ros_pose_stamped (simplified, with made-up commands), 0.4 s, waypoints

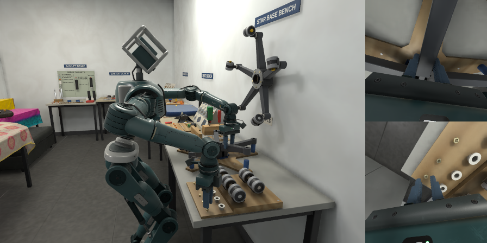R 259 -531 39, 1 0 -100, 62 78 1, 20. L 499 -121 92, 0 -2 -100, -95 -33 1, 33. Base. Camera 53 -1190 500, 17 96 -23, 99 -17 0
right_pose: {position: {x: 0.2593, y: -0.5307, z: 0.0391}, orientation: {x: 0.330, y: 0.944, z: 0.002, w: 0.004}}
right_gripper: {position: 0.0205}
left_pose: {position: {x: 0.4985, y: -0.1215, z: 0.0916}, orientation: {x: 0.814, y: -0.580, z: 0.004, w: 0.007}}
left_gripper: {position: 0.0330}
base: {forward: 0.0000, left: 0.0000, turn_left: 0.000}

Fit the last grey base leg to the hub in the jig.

right_pose: {position: {x: 0.2593, y: -0.5304, z: 0.0393}, orientation: {x: 0.330, y: 0.944, z: 0.002, w: 0.004}}
left_pose: {position: {x: 0.4986, y: -0.1213, z: 0.0605}, orientation: {x: 0.815, y: -0.580, z: 0.005, w: 0.008}}
left_gripper: {position: 0.0010}
